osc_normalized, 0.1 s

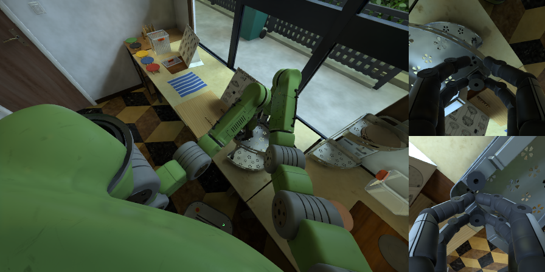R 642 -43 321, 0 1 -100, -96 -27 0, 0, tips 18 -10 144, 18 6 142, -18 18 146, -18 -18 146. L 502 36 321, 0 0 -100, -32 95 0, 16, tips 18 16 146, 18 -16 147, -18 -19 147, -18 19 147. Base. Camera 97 31 899, 47 24 -85, 45 -89 0

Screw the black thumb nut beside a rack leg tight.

[0.002, 0.006, 0.006, -0.010, -0.006, 0.066, 0.56, 0.000, 0.000, 0.000, 0.000, 0.000, 0.000, 0.000, 0.008, 0.000, 0.000, 0.000, 0.000, 0.003, 0.008, -0.002, 0.002, 0.002, -0.060, 0.83, 0.000, -0.003, -0.006, 0.000, 0.009, -0.012, 0.000, 0.027, -0.011, 0.000, -0.041, -0.016, 0.000, 0.000, 0.000]
